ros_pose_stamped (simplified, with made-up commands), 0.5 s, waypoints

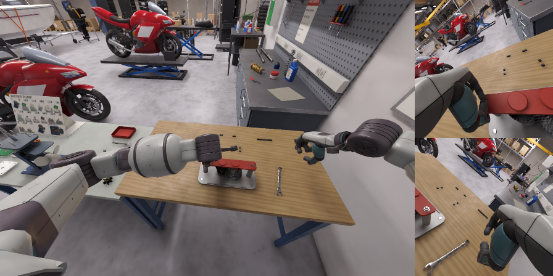R 594 -364 179, 0 -1 -100, 96 26 0, 8, tips 24 38 133, 26 78 135, 9 54 93. L 568 76 112, 0 0 -100, -90 -43 -1, 1, tips 24 -41 133, 27 -69 136, 9 -55 92. Base. Camera 157 10 670, 71 9 -70, 12 -99 0
right_pose: {position: {x: 0.5937, y: -0.3641, z: 0.1793}, orientation: {x: 0.607, y: 0.795, z: -0.005, w: 0.003}}
right_gripper: {position: 0.0083}
right_thumb: {thumb_x: 0.0237, thumb_y: 0.0376, thumb_z: 0.1332}
right_index: {index_x: 0.0261, index_y: 0.0783, index_z: 0.1353}
right_middle: {middle_x: 0.0087, middle_y: 0.0543, middle_z: 0.0927}
left_pose: {position: {x: 0.5678, y: 0.0760, z: 0.1117}, orientation: {x: -0.847, y: 0.532, z: 0.000, w: 0.003}}
left_gripper: {position: 0.0006}
left_thumb: {thumb_x: 0.0240, thumb_y: -0.0407, thumb_z: 0.1334}
left_index: {index_x: 0.0272, index_y: -0.0689, index_z: 0.1358}
left_middle: {middle_x: 0.0088, middle_y: -0.0545, middle_z: 0.0924}
base: {forward: 0.0000, left: 0.0000, turn_left: 0.000}

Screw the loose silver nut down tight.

right_pose: {position: {x: 0.5938, y: -0.3645, z: 0.1794}, orientation: {x: 0.607, y: 0.795, z: -0.005, w: 0.003}}
right_gripper: {position: 0.0088}
right_thumb: {thumb_x: 0.0238, thumb_y: 0.0375, thumb_z: 0.1332}
right_index: {index_x: 0.0258, index_y: 0.0786, index_z: 0.1353}
right_middle: {middle_x: 0.0087, middle_y: 0.0544, middle_z: 0.0922}
left_pose: {position: {x: 0.5692, y: 0.0742, z: 0.1118}, orientation: {x: -0.695, y: 0.719, z: 0.000, w: 0.003}}
left_gripper: {position: 0.0000}
left_thumb: {thumb_x: 0.0251, thumb_y: -0.0471, thumb_z: 0.1312}
left_index: {index_x: 0.0284, index_y: -0.0660, index_z: 0.1335}
left_middle: {middle_x: 0.0088, middle_y: -0.0546, middle_z: 0.0860}
base: {forward: -0.0001, left: -0.0001, turn_left: 0.000}
